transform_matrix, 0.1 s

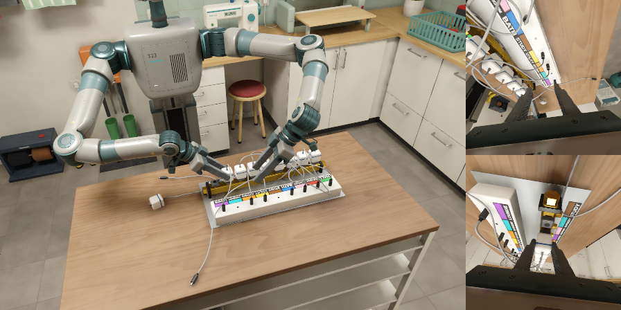R 546 121 99, 2 71 -71, -100 1 -2, 40. L 670 208 179, -15 -56 -82, 97 -26 -1, 57. Base. Camera 1502 -71 949, -77 18 -62, 27 96 -5
right matrix: 0.003 -1.000 0.020 0.546 -0.706 0.012 0.708 0.121 -0.708 -0.016 -0.706 0.099; gripper: 0.040
left matrix: 0.206 0.966 -0.154 0.670 0.790 -0.257 -0.556 0.208 -0.577 -0.007 -0.817 0.179; gripper: 0.057
base: 0.000 0.000 0.000

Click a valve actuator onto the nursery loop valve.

right matrix: 0.003 -1.000 0.019 0.546 -0.706 0.011 0.708 0.121 -0.708 -0.015 -0.706 0.102; gripper: 0.054
left matrix: 0.206 0.966 -0.154 0.669 0.790 -0.257 -0.556 0.207 -0.577 -0.007 -0.817 0.179
